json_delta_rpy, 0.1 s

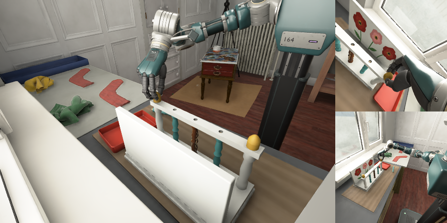R 605 -258 213, 0 0 -100, 98 18 0, 18, tips 16 31 124, 23 63 124, 7 64 124, -10 40 59, -21 40 54. Base. Camera 952 134 484, -59 -59 -55, -68 73 -5

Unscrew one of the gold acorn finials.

{"arm": {"position": {"x": -0.1, "y": 0.2, "z": 0.6}, "rotation": {"roll": 0.0, "pitch": -0.1, "yaw": 10.6}, "grip": 0.03, "ring": {"ring_x": 0.1, "ring_y": 0.9, "ring_z": -1.2}, "little": {"little_x": -0.2, "little_y": 0.6, "little_z": -1.0}}}
